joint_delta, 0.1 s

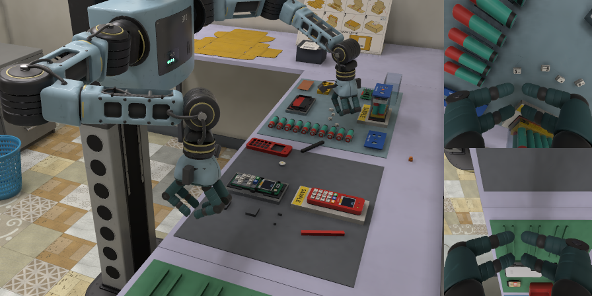R joints 78 91 -84 120 81 -89 29, 372 -418 928, 0 -12 -99, 100 0 0, 7, tips 19 -12 110, 19 12 109, -19 12 109, -19 -12 109. L joints 91 58 -113 82 -92 64 147, 533 385 837, 11 6 -99, -52 85 0, 9, tips 19 12 110, 19 -13 110, -19 -12 109, -19 12 109. Torso joints 687. Base. Camera 713 -1099 1492, -34 81 -48, 92 39 0

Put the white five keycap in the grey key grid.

R500500500500500500500501t500499500i500500500m500499500r500500500 L480493495496492478509501t500499500m500500500r500500500
